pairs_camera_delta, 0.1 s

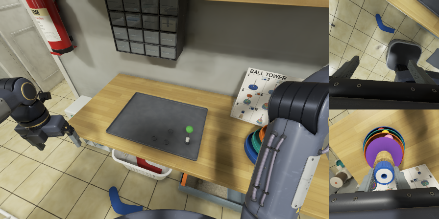R 525 16 552, 0 71 71, -77 -46 45, 41. L -355 119 504, 0 71 71, 100 -7 7, 110. Base. Head 0 45. Camera 691, 0 -71 -71

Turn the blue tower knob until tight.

R: position x=+0 y=+0 z=+0 rotation rx=-0.1 ry=+0.0 rz=-0.1 grip=+10 | L: position x=+0 y=+0 z=+0 | base forward=+0 left=+0 turn_left=+0.0 | head pan=+0.1 tilt=+0.0
